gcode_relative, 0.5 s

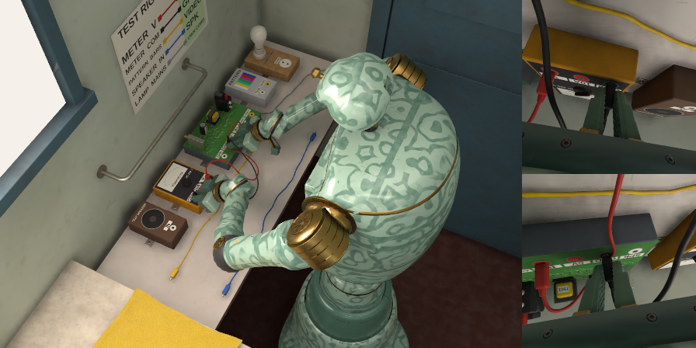R 525 -206 67, 73 18 -66, -24 97 0, 12. L 520 19 67, 74 1 -67, -2 100 0, 12. Base. Camera -170 820 1684, 28 -49 -82, -89 -46 -3

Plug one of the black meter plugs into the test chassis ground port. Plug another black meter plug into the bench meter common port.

T1 G91 G1 X-0.1 Y-0.1 Z-2.4 A0.7 B-1.7 C0.3 S0.2
T2 G91 G1 X0.0 Y-0.6 Z-2.2 A-0.2 B-1.7 C0.0 S0.0
